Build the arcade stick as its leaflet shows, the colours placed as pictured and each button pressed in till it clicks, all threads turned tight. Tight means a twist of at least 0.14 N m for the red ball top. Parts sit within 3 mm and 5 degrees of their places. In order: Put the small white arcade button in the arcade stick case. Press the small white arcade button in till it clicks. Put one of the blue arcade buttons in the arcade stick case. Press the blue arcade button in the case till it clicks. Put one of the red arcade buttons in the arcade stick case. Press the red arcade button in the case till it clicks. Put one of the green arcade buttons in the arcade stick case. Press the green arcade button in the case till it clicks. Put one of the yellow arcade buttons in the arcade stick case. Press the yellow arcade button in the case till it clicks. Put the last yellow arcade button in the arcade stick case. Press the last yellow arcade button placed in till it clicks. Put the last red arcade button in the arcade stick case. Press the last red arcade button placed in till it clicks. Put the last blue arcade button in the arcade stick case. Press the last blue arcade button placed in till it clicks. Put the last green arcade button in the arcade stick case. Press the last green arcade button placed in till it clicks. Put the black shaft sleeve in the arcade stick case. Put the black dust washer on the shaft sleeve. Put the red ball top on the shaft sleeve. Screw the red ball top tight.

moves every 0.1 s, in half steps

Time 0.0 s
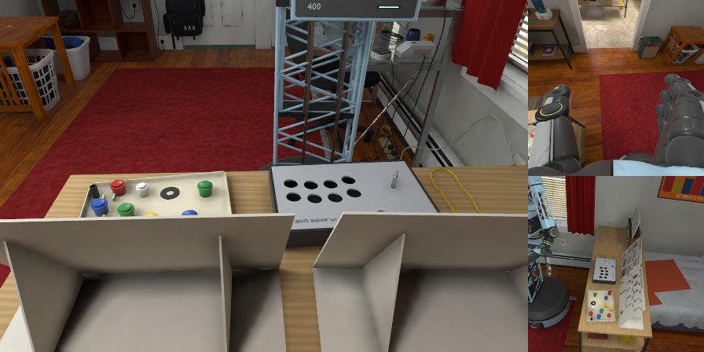C536 R426531512416552514514496599153t500408676i530590678m500590678r470590678e539405547

R500502500
Ri500503499r500503499
Ri500513494r500513494
Ri500520490r500520490
Ri500527483r500527483
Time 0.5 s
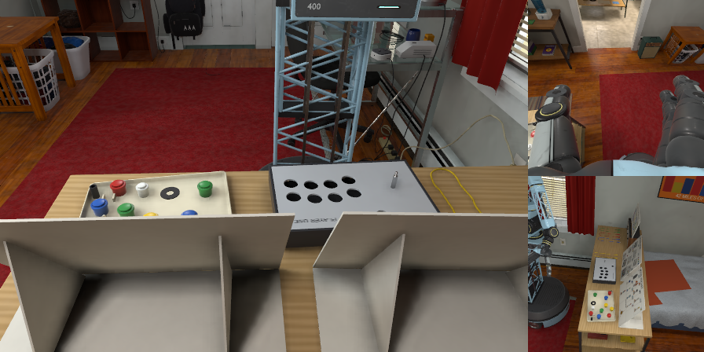C536 R426531512416552514514496599153t500408676i530606671m500590678r470606671e539405548

Ri500521485r500521485
Ri500513489r500513489
Ri500507494r500507494
hold
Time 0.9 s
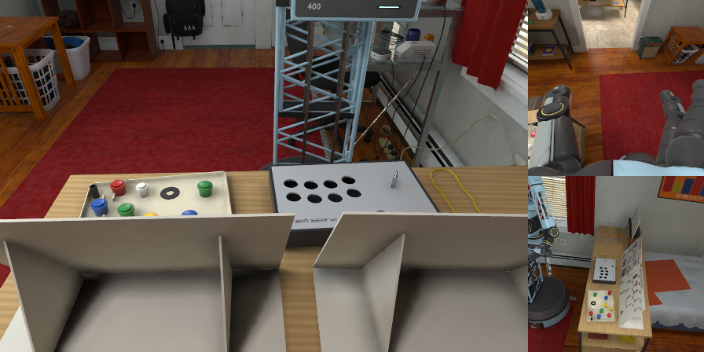C536 R426531512416552514514496599153t500407676i530625657m500590678r470625657e539405548

hold
R503510487500496500500t500504500m500497500
R507522470502490499500t500507500m500493500
R513534446501482497500t500510500m500490500
R519544426501474497500t500510499m500490499
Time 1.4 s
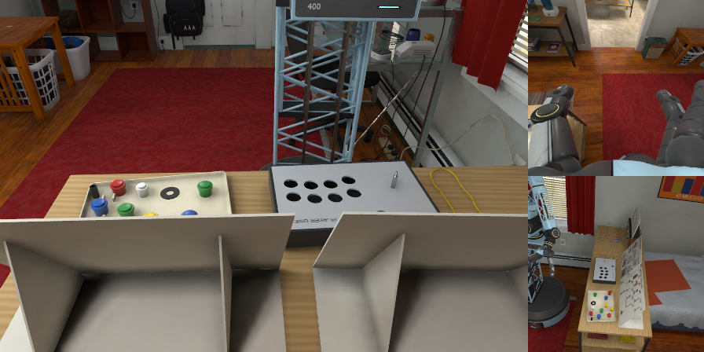C536 R427535505416553508507495600145t500415676i530625657m500583679r470625657e537406544

R520550416503470496500t500509499m500490499
R523554412503470496500t500508500m500490500
R523554412501470497500t500507500m500490500
R524556414501470497500t500506500m500489500
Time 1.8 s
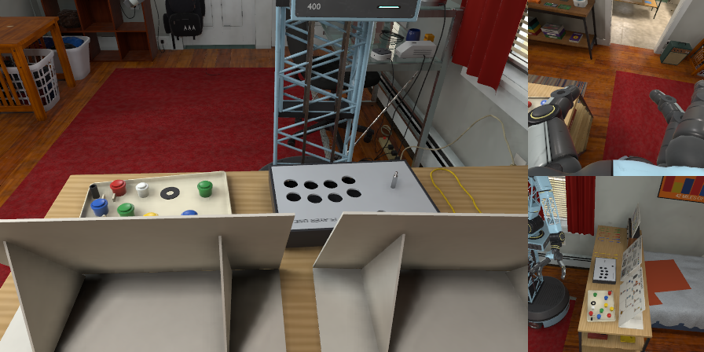C536 R432545487417555492486493599122t500425676i530625657m500570678r470625657e534409531

R525558416503470496500t500507500m500489500
R528560417502470495500t500507500m500489500
R531562419500468496500t500508499m500489500
R531562424501468497500t500509499m500489500
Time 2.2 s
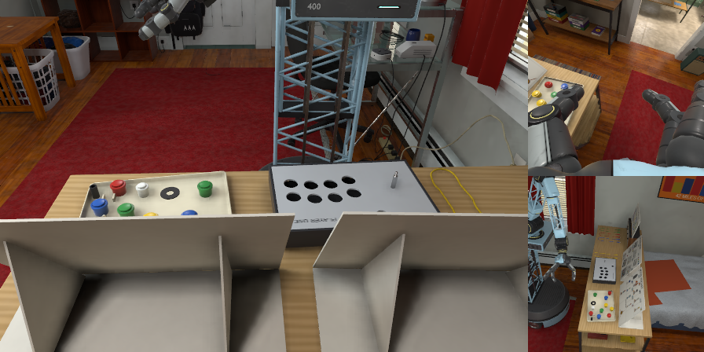C536 R438557470422557476465492593100t500433676i530625657m500556678r470625657e529414518

R531564424503468496500t500509500m500489500
R534568425502466495500t500509500m500489500
R534570429502466495500t500509500m500489500
R536570433502466495500t500509500m500488500
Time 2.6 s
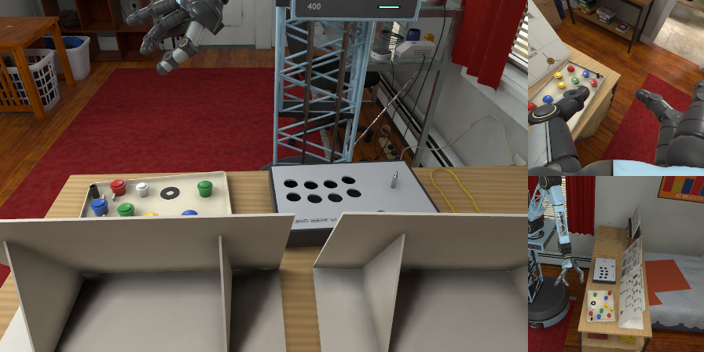C536 R445571454430560460445491583077t500443676i530625657m500543678r470625657e522422506

R539572436502464495500t500509500m500488500
R541574439500464496500t500510500m500490500
R540576442500466496500t500511500m500495500
R541578444502468495500t500512500m500497500
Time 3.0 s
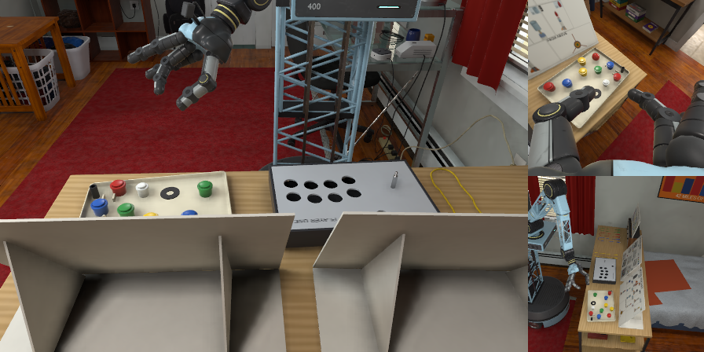C536 R454586440444562446426492567054t500454676i530625657m500530678r470625657e512431496

R537568453503472496500t500512500
R529552463501478497500t500512500
R519532479499486498500t500505499i500498502m500490498r500498502
R507514492t500501500i500500501m500500501r500500501
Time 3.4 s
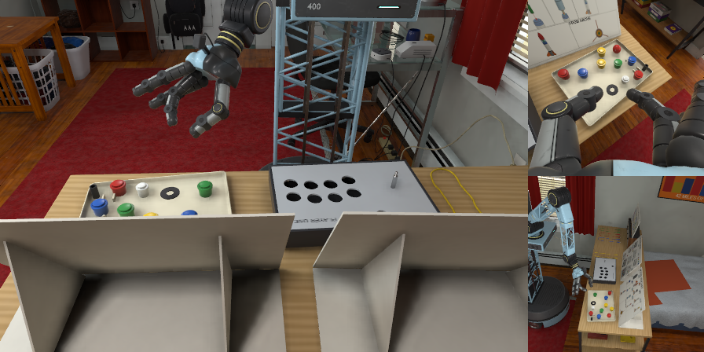C536 R461597432454564439417493555038t500466676i530624657m500527678r470625657e505440489

Rt500502500m500502500
Rt500503500
R500502500m500502500
Ri500501499r500501499
hold
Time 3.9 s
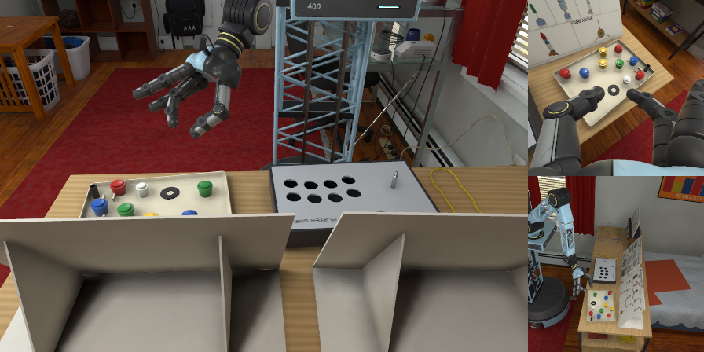C536 R461598432454564438416493554037t500468676i530623658m500529678r470623658e505440489

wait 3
R500504500
hold
hold
R496500497
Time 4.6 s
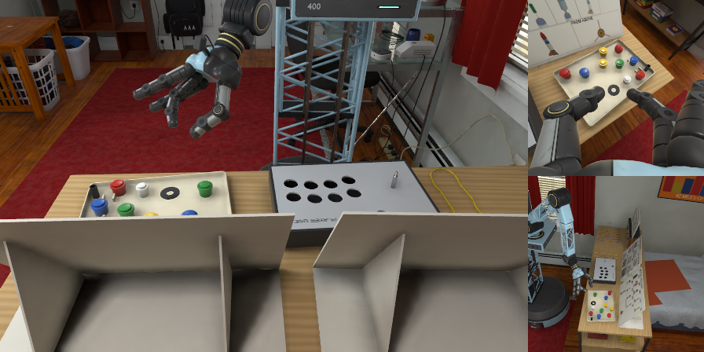C536 R461598432454564438416493554037t500468676i530623658m500529678r470623658e505440489

R481494489
R462486479500502500500
R438486466502504499500
R424498455502506499500
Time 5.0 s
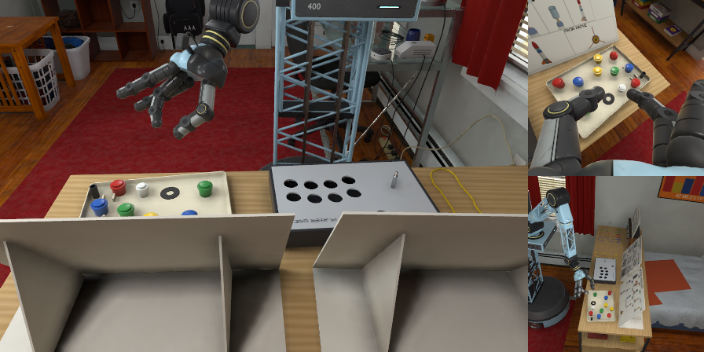C536 R451595427453564439417493556037t500468676i530623658m500529678r470623658e503440491

R427532456503506501500
R442566464503506501500
R458588474501506502500
R469592482501506502500
